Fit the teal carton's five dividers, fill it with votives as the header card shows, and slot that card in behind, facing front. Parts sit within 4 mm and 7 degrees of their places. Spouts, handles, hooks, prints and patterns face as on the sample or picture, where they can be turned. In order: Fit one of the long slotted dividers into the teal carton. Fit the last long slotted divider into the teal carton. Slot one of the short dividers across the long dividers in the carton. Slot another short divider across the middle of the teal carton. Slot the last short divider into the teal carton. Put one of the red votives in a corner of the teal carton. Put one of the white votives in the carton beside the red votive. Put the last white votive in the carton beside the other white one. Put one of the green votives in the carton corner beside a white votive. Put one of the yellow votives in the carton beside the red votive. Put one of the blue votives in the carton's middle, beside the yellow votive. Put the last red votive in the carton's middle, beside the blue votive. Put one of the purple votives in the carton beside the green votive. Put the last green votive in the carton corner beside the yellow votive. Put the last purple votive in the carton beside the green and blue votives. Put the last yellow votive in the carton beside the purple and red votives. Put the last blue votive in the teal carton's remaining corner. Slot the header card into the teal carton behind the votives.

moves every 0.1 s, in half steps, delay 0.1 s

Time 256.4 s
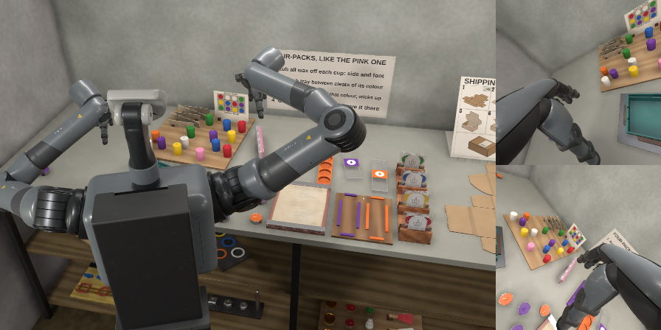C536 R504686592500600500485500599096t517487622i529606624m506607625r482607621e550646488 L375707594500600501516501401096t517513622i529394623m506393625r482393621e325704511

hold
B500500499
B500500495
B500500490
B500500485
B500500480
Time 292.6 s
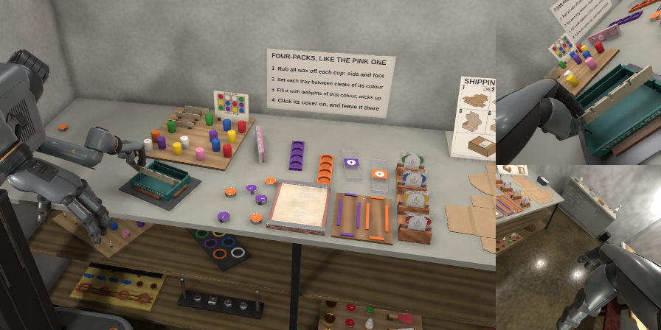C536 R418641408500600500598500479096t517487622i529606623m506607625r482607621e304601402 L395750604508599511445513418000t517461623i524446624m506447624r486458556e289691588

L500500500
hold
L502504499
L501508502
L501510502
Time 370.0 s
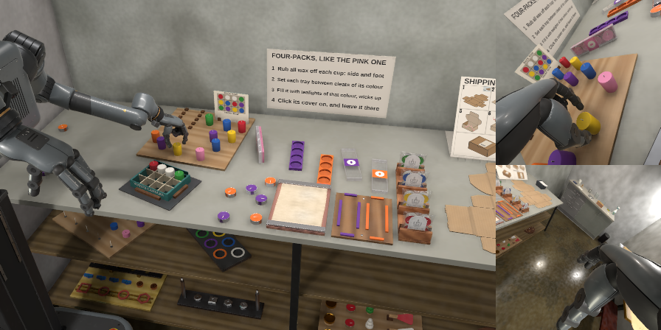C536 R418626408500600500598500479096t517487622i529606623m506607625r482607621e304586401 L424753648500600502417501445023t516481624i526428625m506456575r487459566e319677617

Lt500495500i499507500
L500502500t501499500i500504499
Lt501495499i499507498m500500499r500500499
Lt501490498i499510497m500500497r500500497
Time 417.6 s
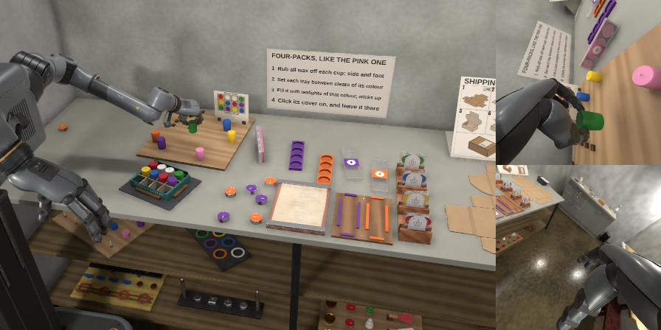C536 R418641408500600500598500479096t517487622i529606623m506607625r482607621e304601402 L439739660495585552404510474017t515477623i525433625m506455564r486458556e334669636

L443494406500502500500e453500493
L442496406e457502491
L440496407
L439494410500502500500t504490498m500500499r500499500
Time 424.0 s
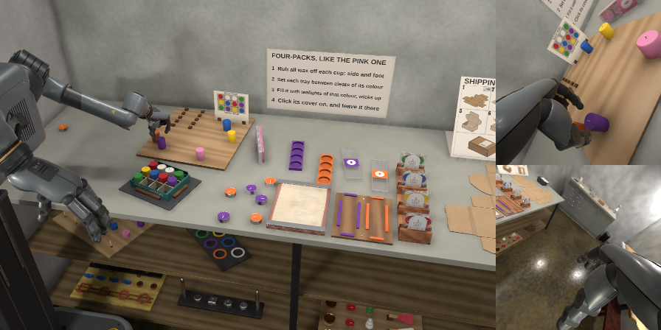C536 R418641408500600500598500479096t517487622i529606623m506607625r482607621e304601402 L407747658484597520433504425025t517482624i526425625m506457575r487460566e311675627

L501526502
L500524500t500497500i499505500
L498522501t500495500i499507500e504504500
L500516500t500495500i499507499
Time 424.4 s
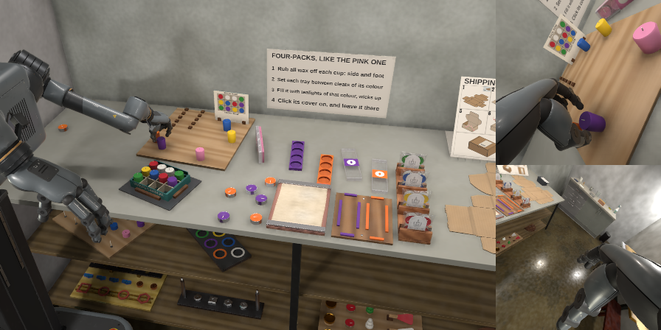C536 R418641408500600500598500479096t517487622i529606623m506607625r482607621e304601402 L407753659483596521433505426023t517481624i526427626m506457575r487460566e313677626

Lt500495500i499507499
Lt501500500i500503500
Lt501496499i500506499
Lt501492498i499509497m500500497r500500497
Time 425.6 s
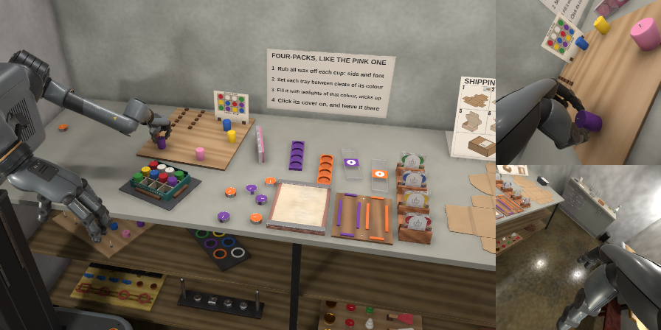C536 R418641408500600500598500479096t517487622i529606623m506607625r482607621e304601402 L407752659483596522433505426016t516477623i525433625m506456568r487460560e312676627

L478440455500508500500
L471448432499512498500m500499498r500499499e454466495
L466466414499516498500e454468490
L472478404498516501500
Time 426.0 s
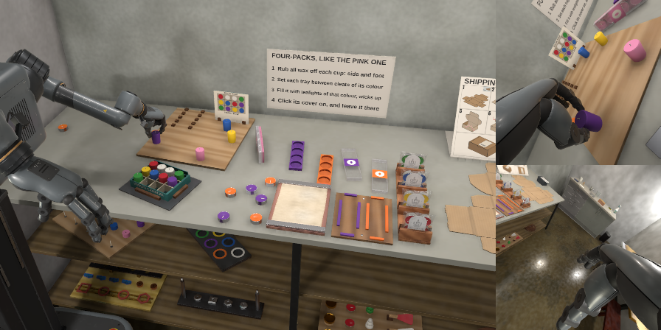C536 R418641408500600500598500479096t517487622i529606623m506607625r482607621e304601402 L403742650485596522428505430016t516477623i525433625m506456566r487459558e305670626

L481484399498516501500
L491488398498514501500e492504493
L502488397498514501500e509512500
L511488397500514500500e525522505
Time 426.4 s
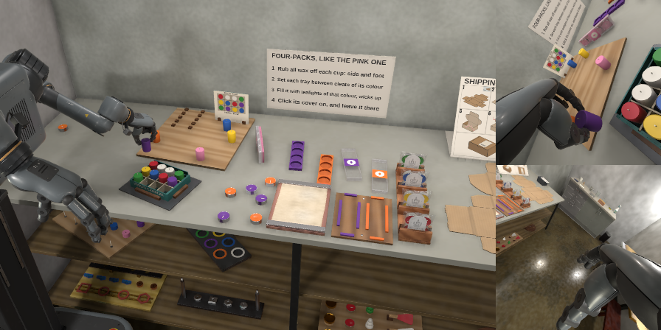C536 R418641408500600500598500479096t517487622i529606623m506607625r482607621e304601402 L398738628488596524421505439017t516477623i525433625m506455565r487458557e300669624

L517492399500512500500e534534505
L518496402498512501500e544542502
L517502407498510501500e544546497
L514514425497508499500e539542493
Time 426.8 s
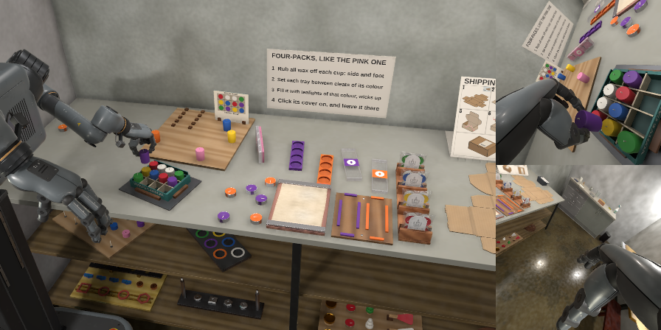C536 R418641408500600500598500479096t517487622i529606623m506607625r482607621e304601402 L401736606491596525415505447017t516477623i525433625m506455565r487458557e307675624

L511524444497506499500
L506524468498504501500
L501520486
L501512497
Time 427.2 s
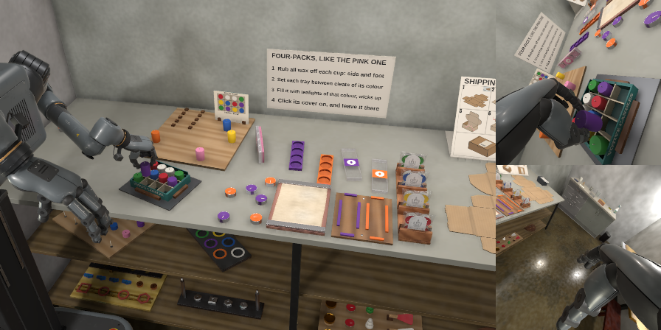C536 R418641408500600500598500479096t517487622i529606623m506607625r482607621e304601402 L404740594492597524413505451017t516477623i525433625m506455565r487458557e313683622

hold
hold
hold
L497510504496500500500
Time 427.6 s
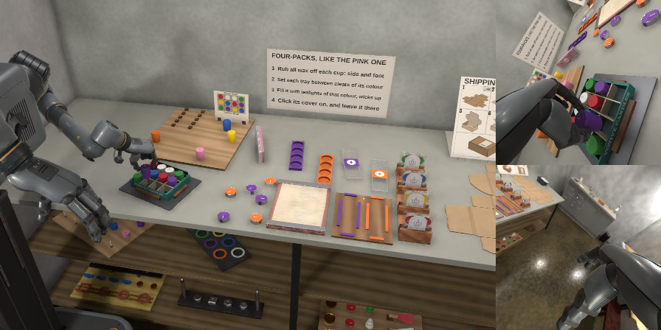C536 R418641408500600500598500479096t517487622i529606623m506607625r482607621e304601402 L404742593492597524413505451017t516477623i525433625m506455565r487458557e314684622

L497522506491500500500
L497532504
L500536500
L500536500
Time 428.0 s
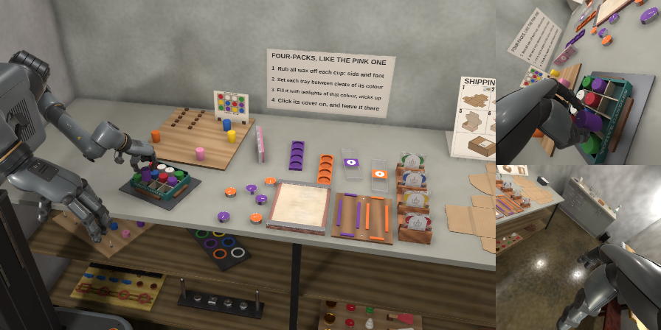C536 R418641408500600500598500479096t517487622i529606623m506607625r482607621e304601402 L404747594491598520413503451017t516477623i525433625m506455565r487458557e312684621

L500532500t503489498i499511497m500499499r500499499e506504499
L500528500
L500522500
L500512500
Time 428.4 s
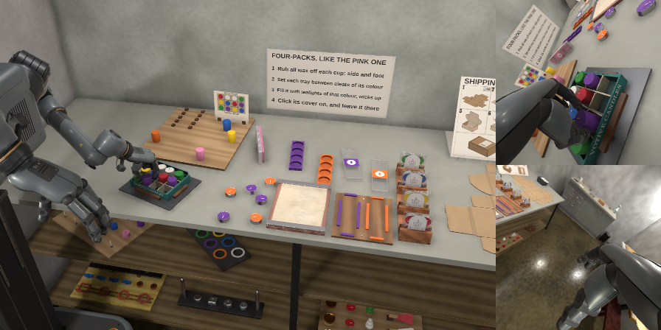C536 R418641408500600500598500479096t517487622i529606623m506607625r482607621e304601402 L404753594492598520413503451017t516477623i525433625m506455564r486457556e313685621

hold
L500500500
hold
hold
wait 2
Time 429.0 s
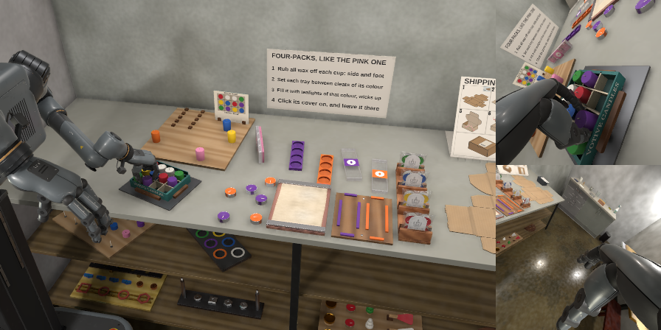C536 R418641408500600500598500479096t517487622i529606623m506607625r482607621e304601402 L404755594492598520413503451017t516478623i525433625m506454564r486457556e313685621

hold
hold
hold
hold
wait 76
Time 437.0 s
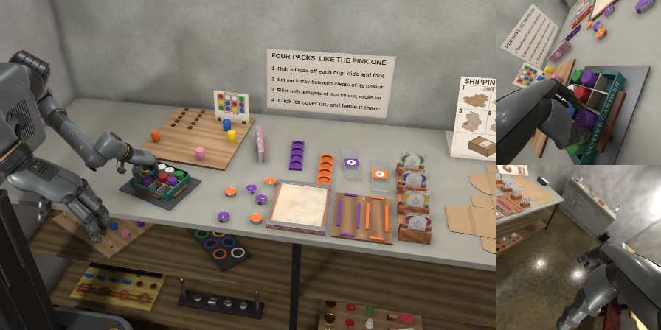C536 R418641408500600500598500479096t517487622i529606623m506607625r482607621e304601402 L404755594492598520413503451017t516478623i525433625m506454564r486457556e313685621

hold
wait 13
Lt501493499i500506499
L500502500t500499500i500501500
Lt500501500i500499500
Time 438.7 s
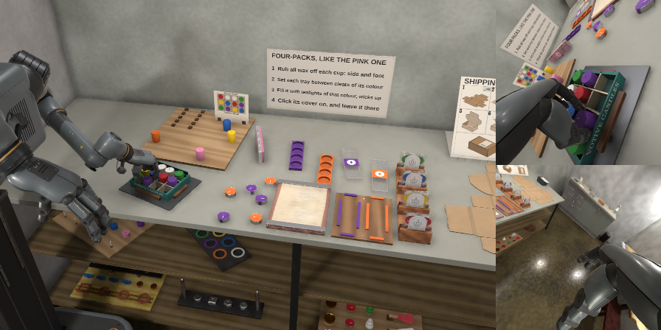C536 R418641408500600500598500479096t517487622i529606623m506607625r482607621e304601402 L404755594492598520413503451017t516478623i525433625m506454564r486457556e313685621

Lt500502500i500499500
Lt500502500i500498500
L500500500t500502500i500497500
L500484500t500503500i500495500
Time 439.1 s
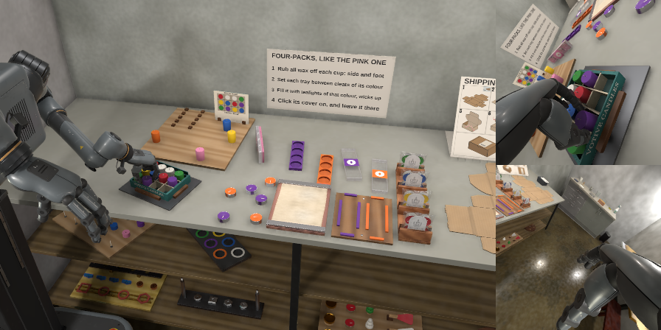C536 R418641408500600500598500479096t517487622i529606623m506607625r482607621e304601402 L404755594492598520413503451020t516480624i525432625m506454564r486457556e313685620

L502466504i500495500
L510448511t501500500i500496500m500501502r500501502
L523442522t501500500i500497500m500501504r500501504
L547452541496500497500i500498500m500501507r500502506e520484521
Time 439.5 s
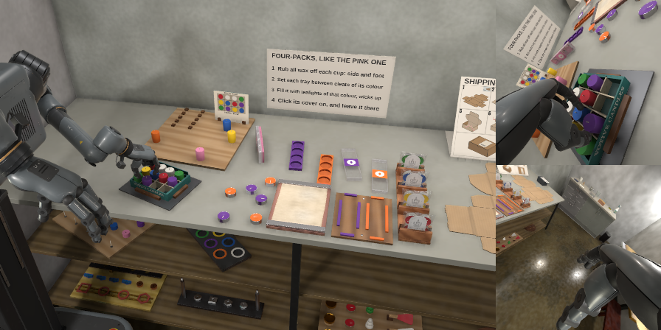C536 R418641408500600500598500479096t517487622i529606623m506607625r482607621e304601402 L405748595492598520413503451025t516483624i526427625m506455564r486457557e313684622

L568468559495500496500m500501507r500502506e530488523
L579484572497498495500m500500506r500501505e536496517
L582496574497498495500m500500504r500500504e541502513
L581500572496498493500r500500503e542502512
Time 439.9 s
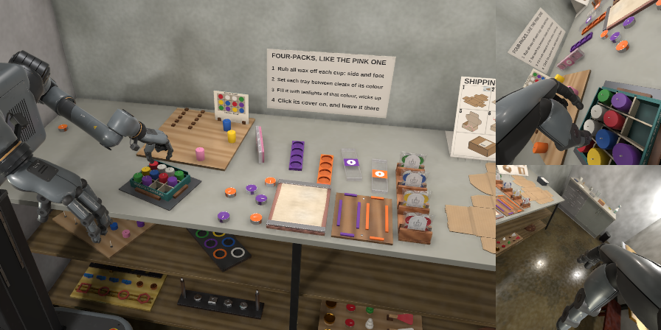C536 R418641408500600500598500479096t517487622i529606623m506607625r482607621e304601402 L420741608494598517414504450025t517482624i526425625m506456573r487460564e321682626

L579502572498500492500e544502511
L578502574498500492500m500500501e546502510
L578502574496498493500e548504506
L576504575496498493500e550502505
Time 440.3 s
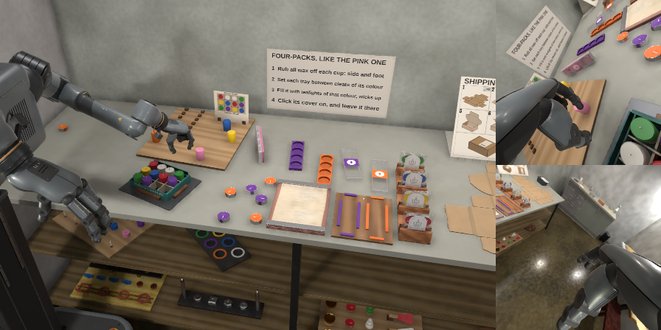C536 R418641408500600500598500479096t517487622i529606623m506607625r482607621e304601402 L435741622498599515414506450025t517482624i526425625m506456574r487460567e328682628

L577504577498498492500e552500504
L575504578498498492500
L572504577498500492500
L571506578496500493500
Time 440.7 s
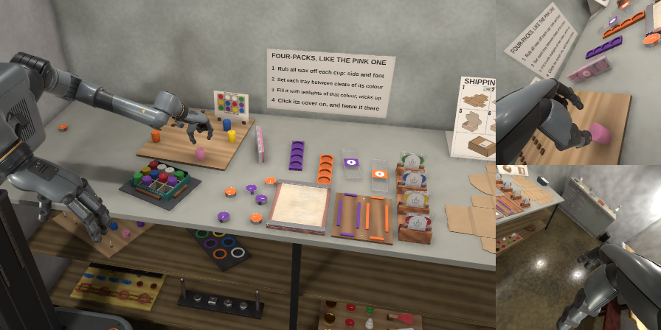C536 R418641408500600500598500479096t517487622i529606623m506607625r482607621e304601402 L452741639503599512415509448025t517482624i526425625m506456575r487460567e340682629

L572506580495498491500
L569506579497498490500
L563508576498500492500
L552512565498500492500
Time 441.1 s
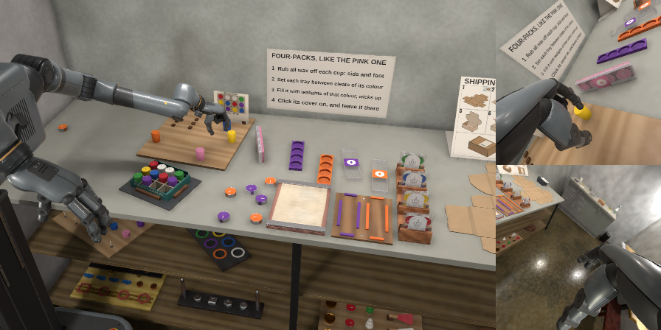C536 R418641408500600500598500479096t517487622i529606623m506607625r482607621e304601402 L467742656509599509416512447025t517482624i526425625m506456575r487460567e354682628

L542516550499498494500
L526518532
L513516516501500497500
L505512504
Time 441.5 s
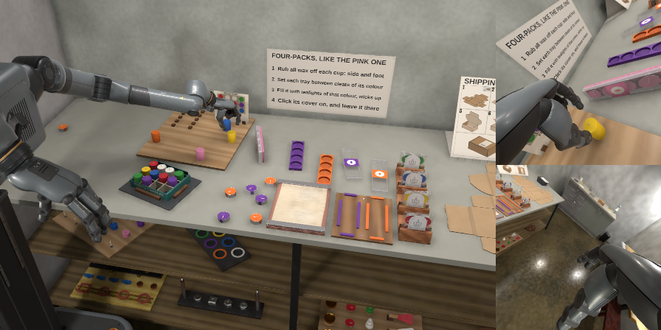C536 R418641408500600500598500479096t517487622i529606623m506607625r482607621e304601402 L477745667512599507417514446025t517482624i526425625m506456575r487460567e367682624

hold
L500500500
hold
L500502500
L497512499
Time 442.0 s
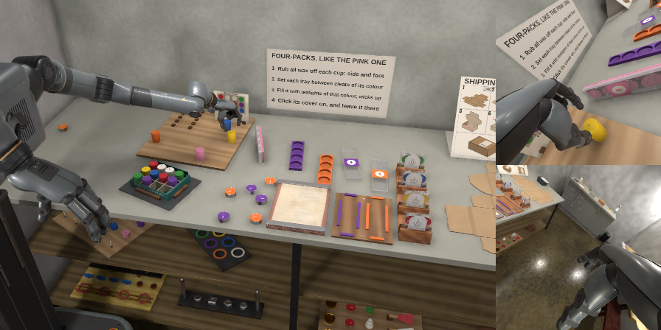C536 R418641408500600500598500479096t517487622i529606623m506607625r482607621e304601402 L477747668513599507417515446025t517482624i526425625m506456575r487460567e368683623

L496522500
L498528501
L500528500t500497500i500503500
L500524500t500495500i500505500
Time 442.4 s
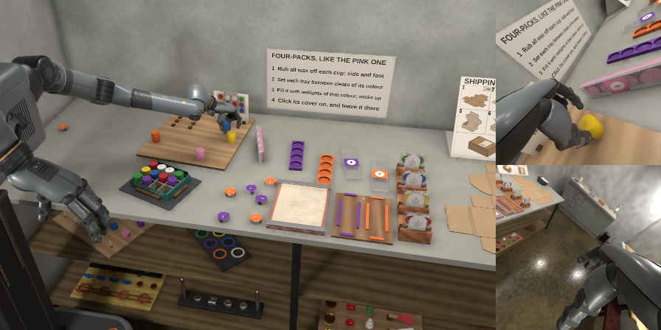C536 R418641408500600500598500479096t517487622i529606623m506607625r482607621e304601402 L477751668513599507417515446025t517482624i526425625m506456575r487460567e369684622

L498518501t500495500i500505500
L500508500t500495500i500505500
Lt500496500i500505500
Lt500499500i500502500
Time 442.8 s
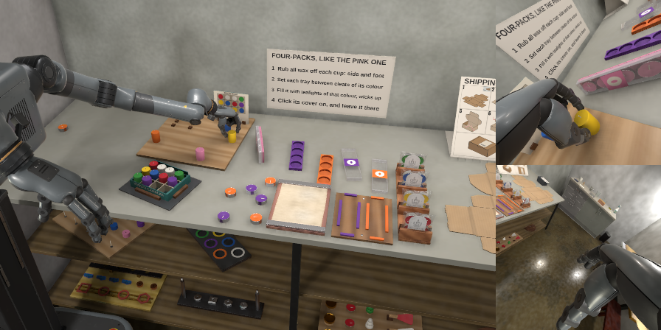C536 R418641408500600500598500479096t517487622i529606623m506607625r482607621e304601402 L477755668513599507417515446018t517478624i526430625m506456575r487460567e370685620

Lt501496499i500505499m500500499r500500499
Lt501492498i499509497m500500497r500500497
Lt501490498i499510497
Lm500500497r500500497
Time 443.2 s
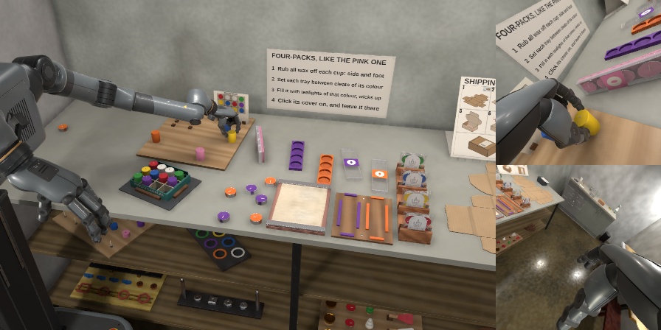C536 R418641408500600500598500479096t517487622i529606623m506607625r482607621e304601402 L477755668513599507417515446017t517477623i525432625m506456573r487460565e370685620

Lt501488498i499510498m500500497r500500497
L500496500m500500497r500500497
L499482498t502489498m500500497r500500497
L496464497498500501500
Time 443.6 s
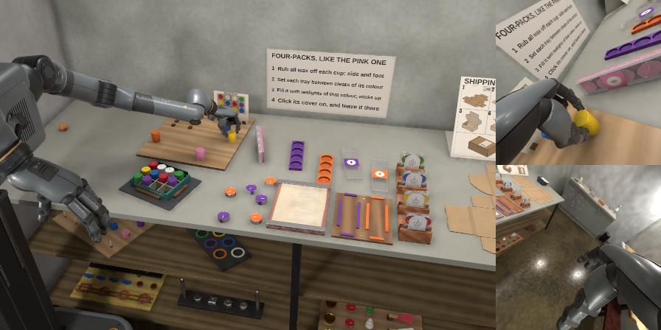C536 R418641408500600500598500479096t517487622i529606623m506607625r482607621e304601402 L477755668513599507417515446016t515476623i525432625m506456570r487460562e370685620

L489440488m500500497r500499497e461474537
L474424473
L458432450500504500500
L444450432m500500497r500499498
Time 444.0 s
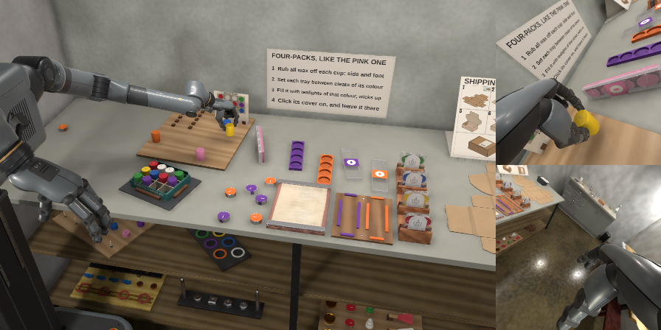C536 R418641408500600500598500479096t517487622i529606623m506607625r482607621e304601401 L474743665513599507417514446016t516476623i525432625m506456567r487459558e362681627

L436470421499506503500
L432486418499506503500
L431496417498506501500
L430500415498506501500
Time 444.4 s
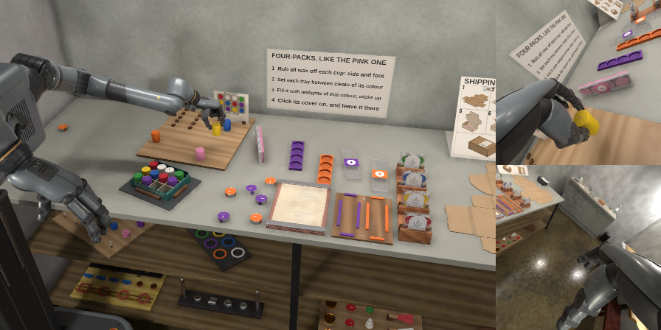C536 R418641408500600500598500479096t517487622i529606623m506607625r482607621e304601401 L461735649512599507415514450016t516476623i525432625m506456564r487458556e345679631

L430500415498506501500
L431500417498506501500e437500492
L431500417498506501500
L430500415499506503500t504489498m500499500r500499500
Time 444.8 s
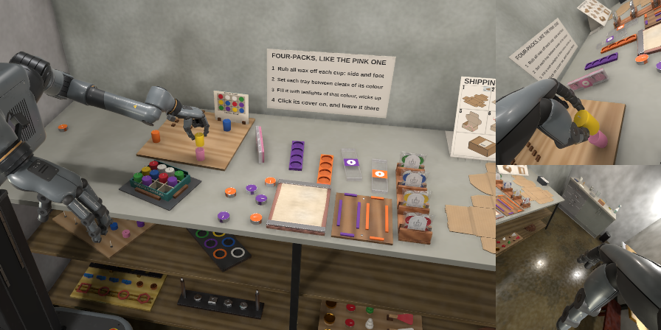C536 R418641408500600500598500479096t517487622i529606623m506607625r482607621e304601401 L447735631513599506413514453016t516476623i525432625m506456564r487458556e330680630

L432498414499506503500
L433498416498508501500e448498482
L431500417498508501500e448496482
L431502417498506501500e450498479
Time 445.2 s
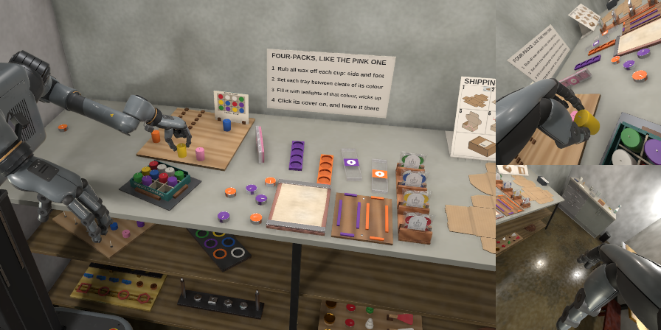C536 R418641408500600500598500479096t517487622i529606623m506607625r482607621e304601402 L432735612512599505410513458016t517477624i525432625m506455564r486457556e317681626

L434506417498506501500e456502476
L437512423e460502476
L448520437499504503500e467506477
L462526454e477508478
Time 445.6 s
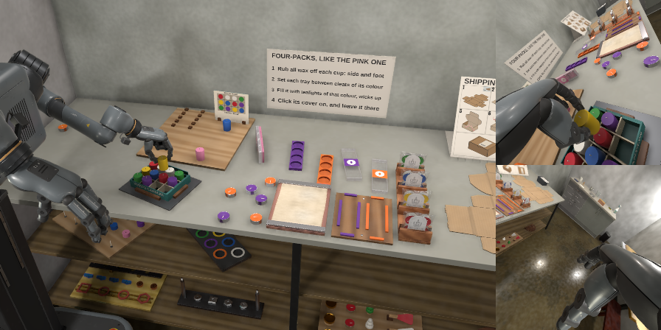C536 R418641408500600500598500479096t517487622i529606623m506607625r482607621e304601402 L416737593512599504409513461017t517477624i525432625m506455564r486457556e306682619

L479528473500504500500e488506486
L492524489
L496514497
L500506500498500501500t501489498
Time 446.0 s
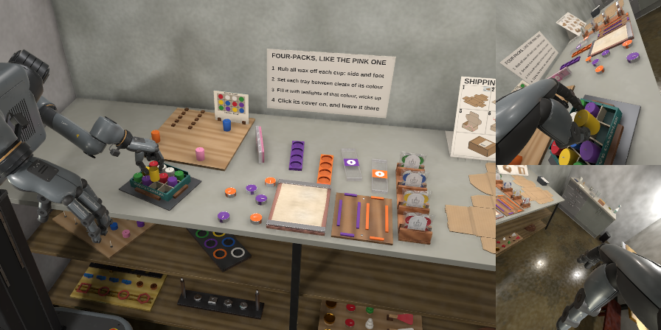C536 R418641408500600500598500479096t517487622i529606623m506607625r482607621e304601402 L412741588512599504408513463017t517477624i525432625m506455564r486457556e304683617

hold
hold
L501512502
L499524503
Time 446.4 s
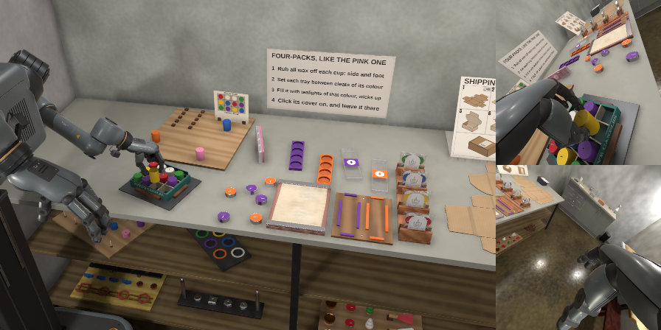C536 R418641408500600500598500479096t517487622i529606623m506607625r482607621e304601402 L412742588512599504408512463016t516476624i525432625m506455564r486457556e304683617

L501532502
L500534500
L500532500
L500530500
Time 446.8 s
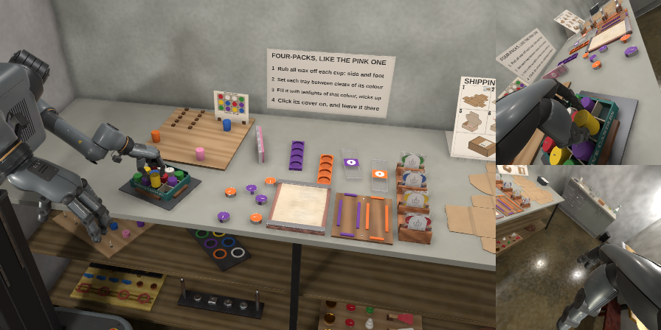C536 R418641408500600500598500479096t517487622i529606623m506607625r482607621e304601402 L412749589512599504408512463016t516476624i525432625m506455564r486457556e304685615

L499526498
L500520500e504504500
L500510500
hold
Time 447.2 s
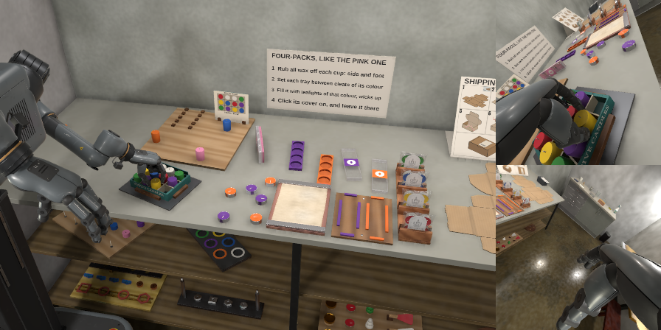C536 R418641408500600500598500479096t517487622i529606623m506607625r482607621e304601402 L412755589512599504408512463016t516476624i525432625m506455564r486457556e305687614

hold
Lt501495499i499506499
L500502500t500501500i500501500
Li500499500
Lt500502500i500499500
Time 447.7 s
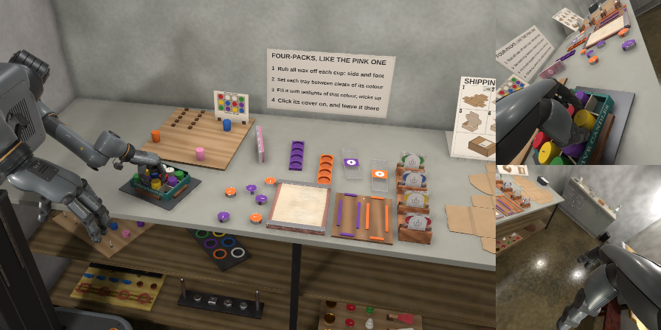C536 R418641408500600500598500479096t517487622i529606623m506607625r482607621e304601402 L412755588512599504408512463017t516477623i526431625m506455564r486457556e305687614

Lt500503500i500498500
L498498501t500504500i500498499
L498484501t500506500i500497499
L502468504t500505500m500500501
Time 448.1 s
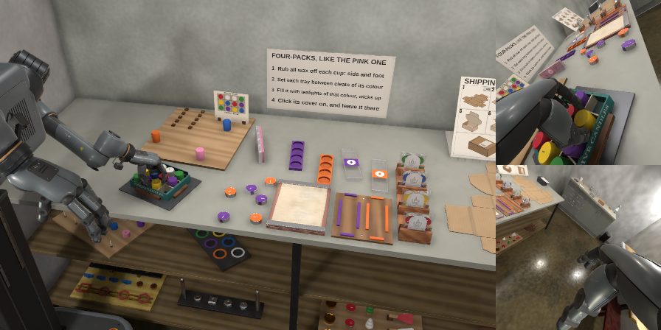C536 R418641408500600500598500479096t517487622i529606623m506607625r482607621e304601402 L412754589511599504408512463021t516479623i526428625m506455564r486457556e304686614

L513458520503500501500t500502500m500501505r500502504
L523460540505502502500t500501500i500498500m500500506r500503506
L540470563511504503500t501500500m500500506r500502507
L551484584514504504500m500500506r500501506e546478544
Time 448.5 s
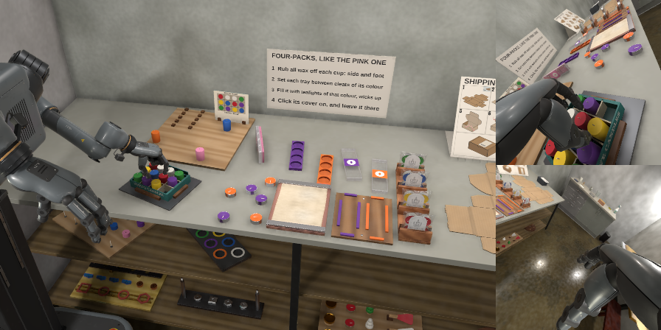C536 R418641408500600500598500479096t517487622i529606623m506607625r482607621e304601402 L414747593511599505408512464025t516483623i526426625m506456568r487459560e306684618

L556492593514504504500m500501505r500500504e550476544
L556496593514504504500r500500503e548480536
L557496590514504504500e550484530
L554498589514504504500m500500501e551482527
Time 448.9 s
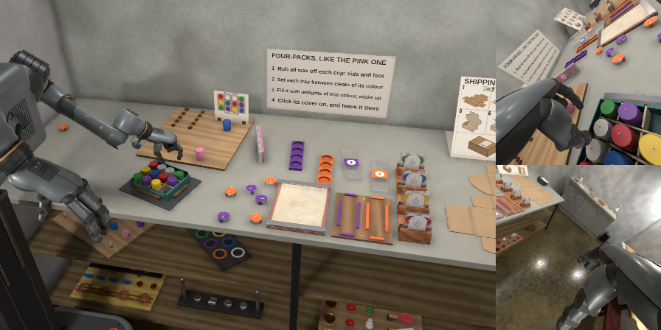C536 R418641408500600500598500479096t517487622i529606623m506607625r482607621e304601402 L426744612508599515406512468025t517482623i526425625m506456574r487460566e316679626

L555498591514504504500e552482525
L555498591514502504500e552482522
L555498591514504504500
L555498591514504504500
